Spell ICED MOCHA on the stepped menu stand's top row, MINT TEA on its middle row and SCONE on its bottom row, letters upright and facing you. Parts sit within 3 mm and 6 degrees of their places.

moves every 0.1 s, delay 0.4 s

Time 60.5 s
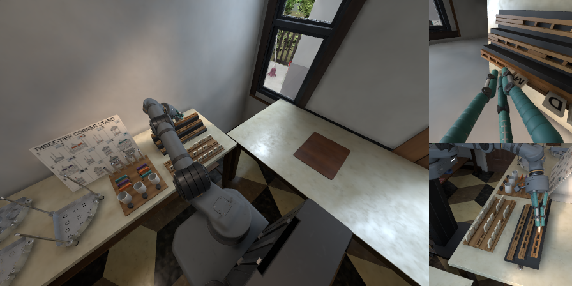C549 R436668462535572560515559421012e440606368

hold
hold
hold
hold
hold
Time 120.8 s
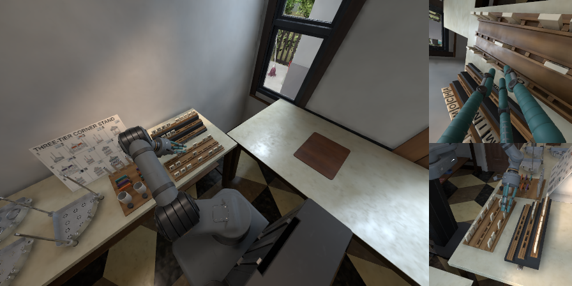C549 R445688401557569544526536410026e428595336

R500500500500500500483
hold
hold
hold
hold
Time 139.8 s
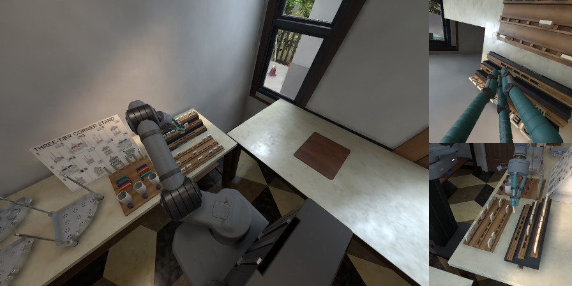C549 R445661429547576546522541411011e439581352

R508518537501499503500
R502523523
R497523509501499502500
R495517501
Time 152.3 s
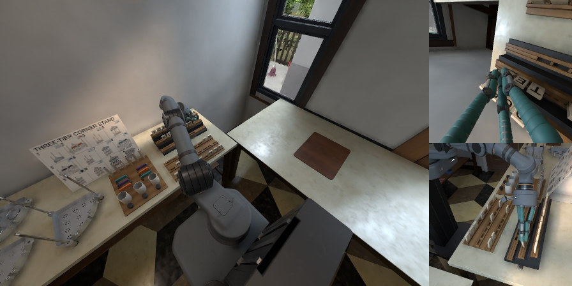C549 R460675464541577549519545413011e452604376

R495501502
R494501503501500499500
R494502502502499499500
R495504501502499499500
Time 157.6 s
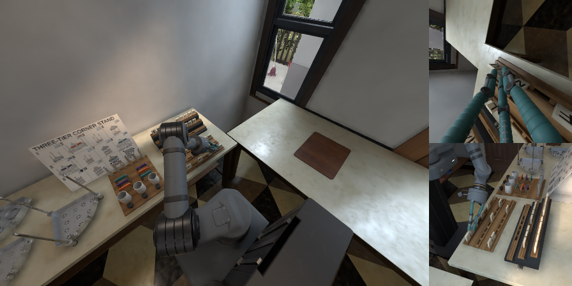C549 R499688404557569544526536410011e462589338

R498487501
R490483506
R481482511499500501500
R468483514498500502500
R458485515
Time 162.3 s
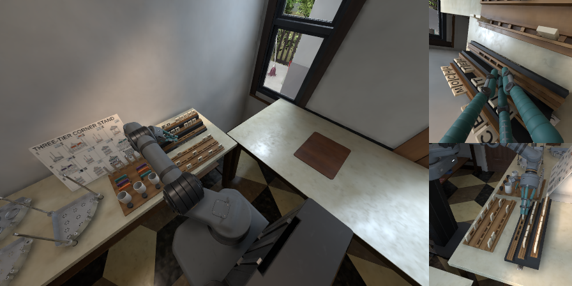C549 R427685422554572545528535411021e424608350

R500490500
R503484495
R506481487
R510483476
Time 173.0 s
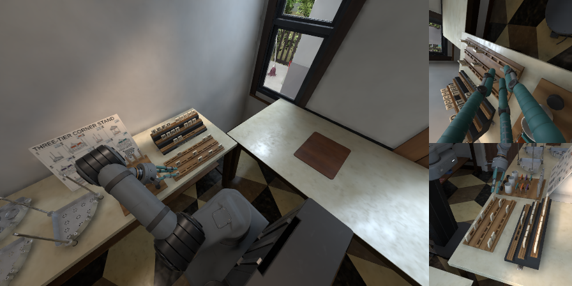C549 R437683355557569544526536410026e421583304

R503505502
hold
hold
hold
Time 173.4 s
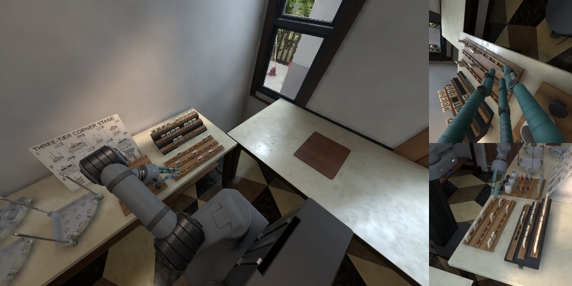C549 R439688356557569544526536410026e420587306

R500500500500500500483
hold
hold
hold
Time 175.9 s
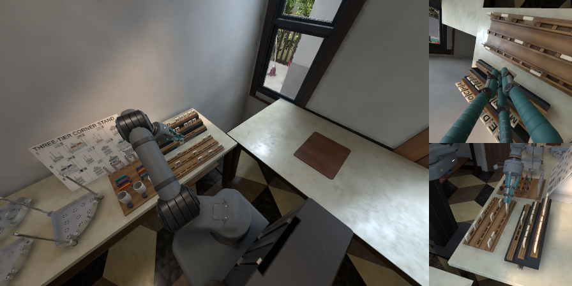C549 R443667412551576541525532409011e434581344

R496524518500499502500
R496520506
R497513501
R499507500
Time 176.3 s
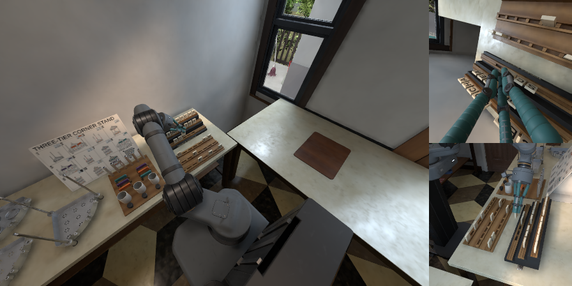C549 R443672431550578539525531408011e436594358

R500504500500499500500
hold
hold
hold
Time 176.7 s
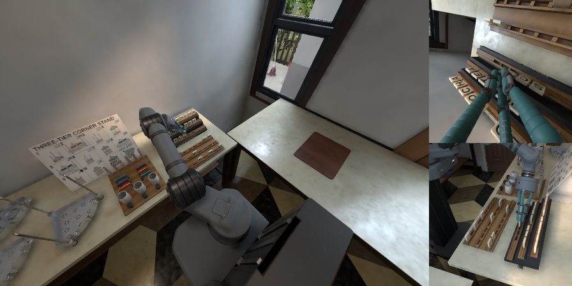C549 R442679435548578540525531408011e436599360

R500501500
R499504500
R499505500
R500506500
R500505500
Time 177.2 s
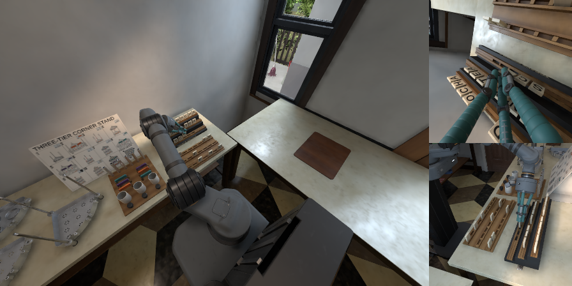C549 R442680434548578540526531408011e436599360

R501503501
R502502502
R501503501501500498500
R499503499503500497500
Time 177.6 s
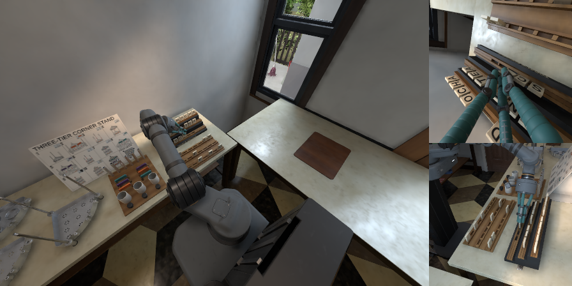C549 R442682434548578540525531408011e436601360

R497504498504500496500
R497504497503500496500
R498504498503500497500
R498503499
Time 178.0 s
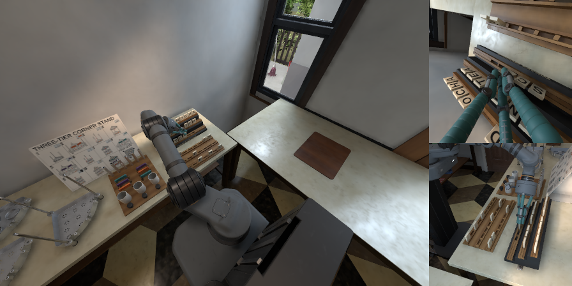C549 R442683435550577541526532409011e435603360

hold
R499500499500500500500
hold
R499500499500500500515
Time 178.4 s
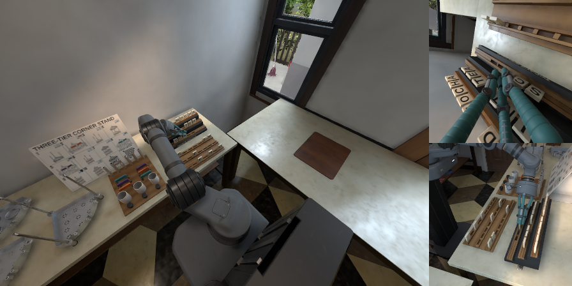C549 R441685434553572545528535410011e432606358

hold
hold
hold
hold
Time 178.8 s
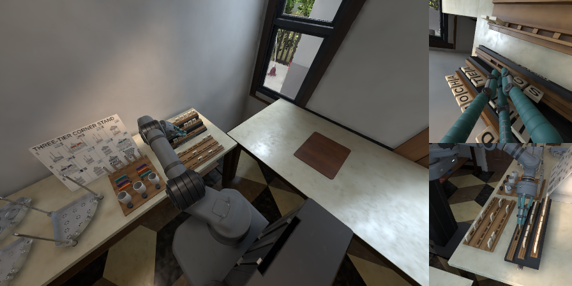C549 R441685434554571545528535411011e432607358

R501495501
R501489501
R505483495
R512480488
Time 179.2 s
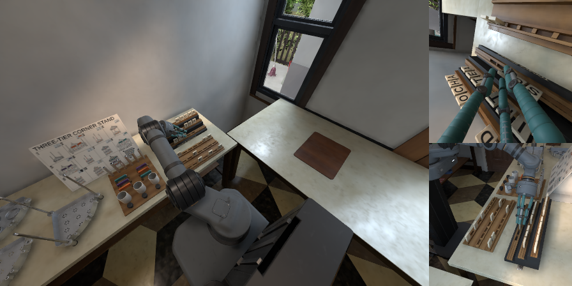C549 R441685434554572545528535411026e432606358

R523482479
R532488471500501499500e511470478
R537494467e514476475
R538499466500501499500
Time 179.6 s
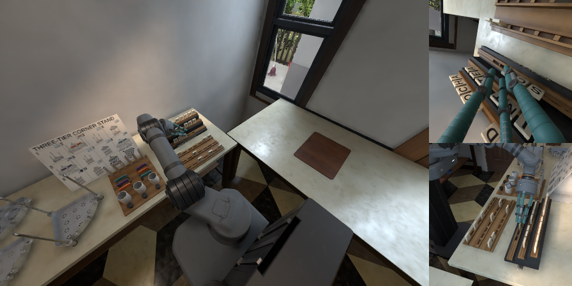C549 R443680432553572545528535411026e433598355

R539503466500502499500
R539506467
R539508468
R539510468500501499500
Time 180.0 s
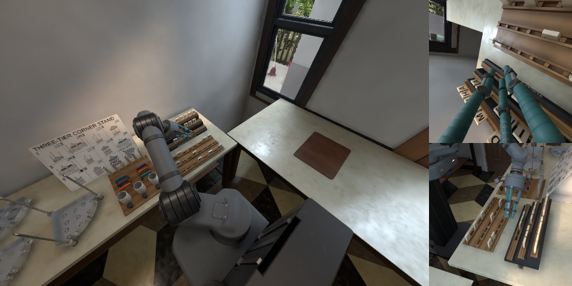C549 R457675420554571545528536411026e440586345

R536510470500502499500
R532511473500502499500
R525510479
R518508485
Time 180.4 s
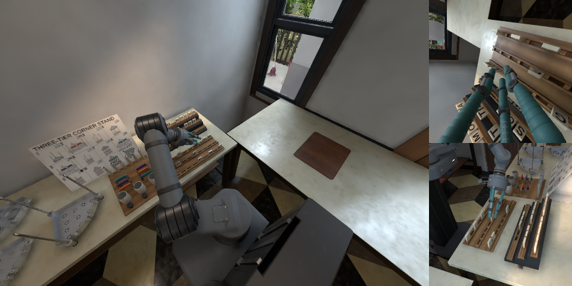C549 R474678406555571545527536411026e448581337

R510505492
R504502497
hold
R500500500
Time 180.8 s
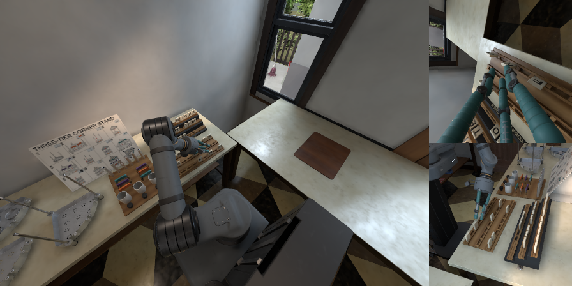C549 R486682396556570545526536411026e454581333

hold
R501503503
R503507507
R505511508
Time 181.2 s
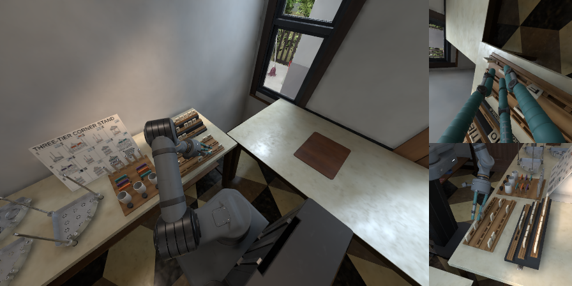C549 R488683394556570544526536410026e455582333

R505512507
R504509503
R502504501
hold
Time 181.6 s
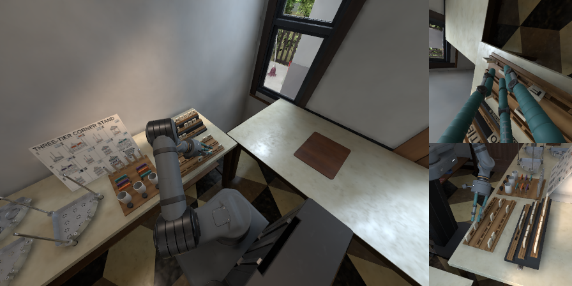C549 R489686396556570544526536410026e455584335

hold
R500500500500500500483
hold
hold
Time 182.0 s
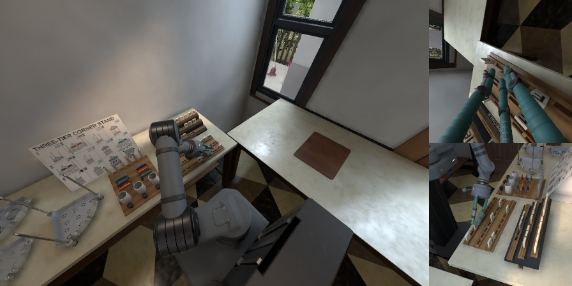C549 R490688397556570544526536410026e456587336

hold
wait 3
R500500500
R500498500
R500492500500500500497
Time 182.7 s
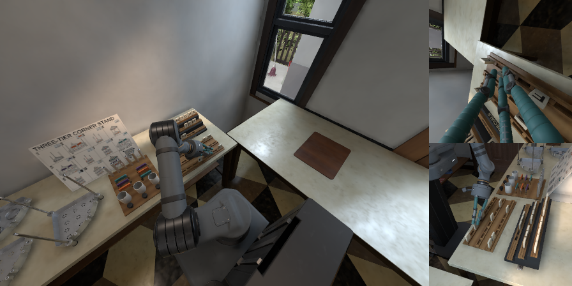C549 R490688397556570544526536410012e456587336

R498486502
R492482509
R484481517499500501500
R476482526498500502500
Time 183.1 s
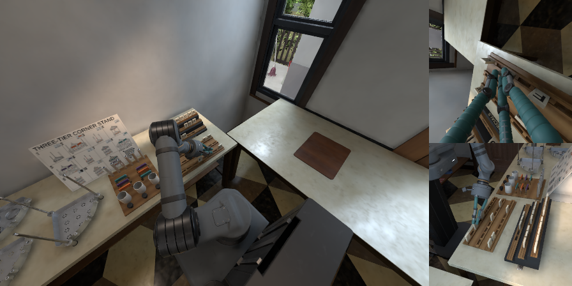C549 R490687397556570544526536410011e456585336

R471484532498499502500
R468486534498499502500
R468490534499499502500
R468492535499499503500
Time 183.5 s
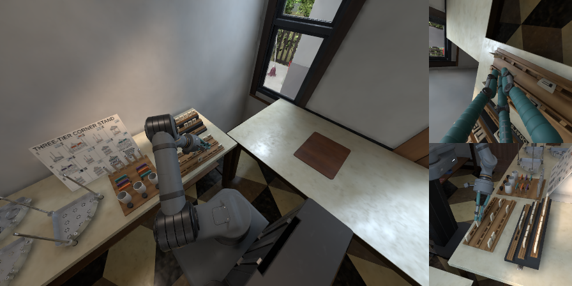C549 R484679404555571543525535410011e453580339

R467495535499499503500
R466497535499499503500
R466500535499499502500
R469504534499498502500
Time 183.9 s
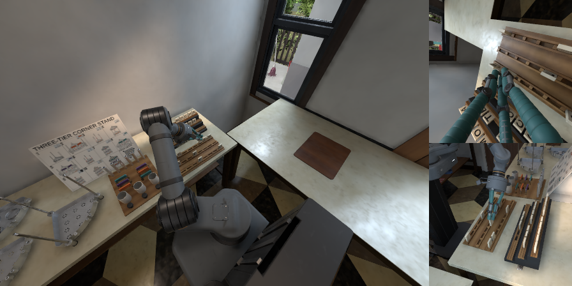C549 R470674419553574542525533409011e447580348

R472508530499498502500
R479511522499499502500
R486512514500499502500
R494511507
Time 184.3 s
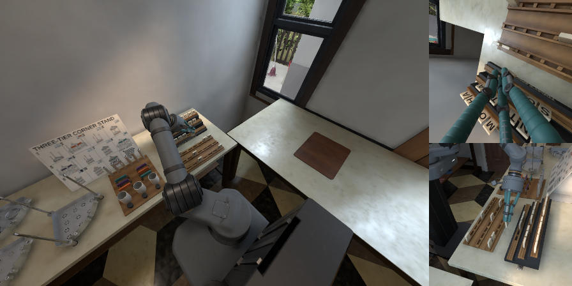C549 R456674434550577540525532408011e442589359

R498508502
hold
hold
hold
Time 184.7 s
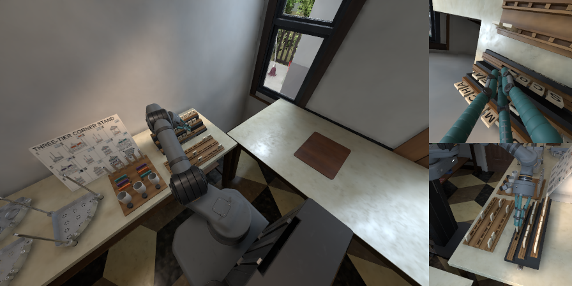C549 R449679440548578539525531408011e441598365

R500501500
R500503500
R500505500
R500506500
R500506500
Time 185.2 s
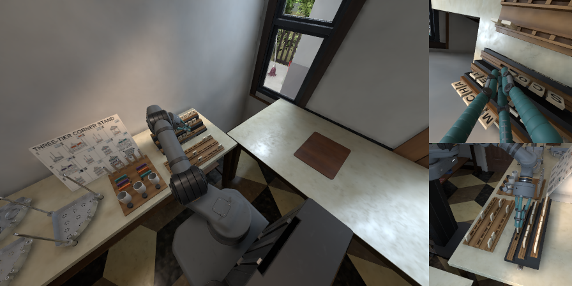C549 R449680440548578540525531408011e441598365

R500504501
R502501502
R502501501501500499500
R500503499502500497500e495509496
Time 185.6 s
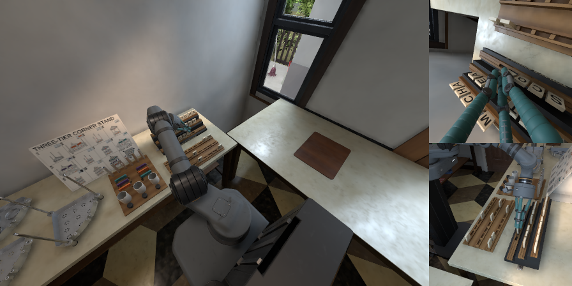C549 R449682440548578540525531408011e441600365

R497504498503500496500e492513494
R497505498503500496500
R498504498503500497500
R498503499503500498500
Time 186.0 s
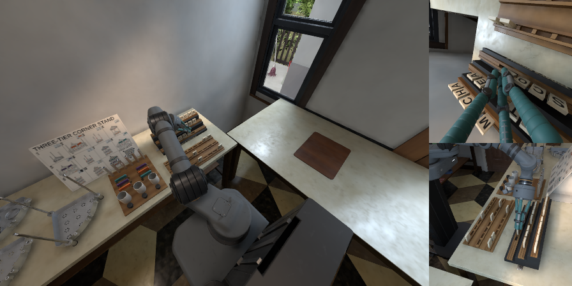C549 R450683441549577541525532409011e440602365

hold
hold
hold
R499500499499499500515
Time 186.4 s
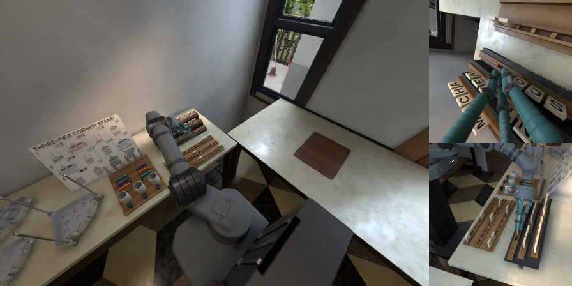C549 R449685440553573544527535410011e437606363

hold
R499500500500500500500
hold
hold
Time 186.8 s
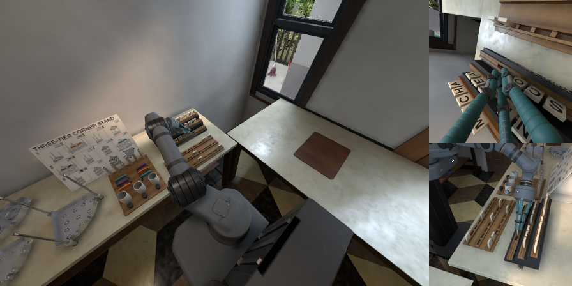C549 R449685440553572545527535411011e437606363

hold
R500498500
R501492500
R501485497
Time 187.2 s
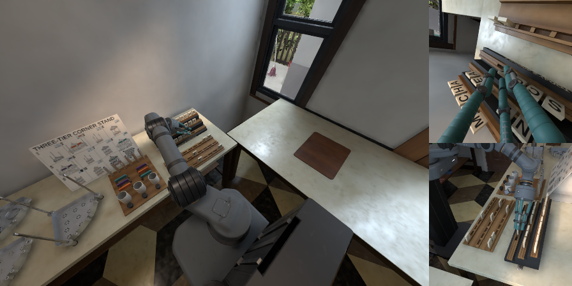C549 R448685440553572545528535411026e437606363

R503481488
R506482477500501499500
R510487465
R512494457500501499500
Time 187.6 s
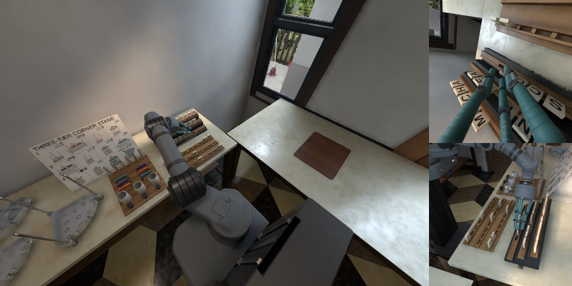C549 R449682439553572545528535411026e437603362

R513500453501502499500
R513504453
R513507454500501498500
R512509456
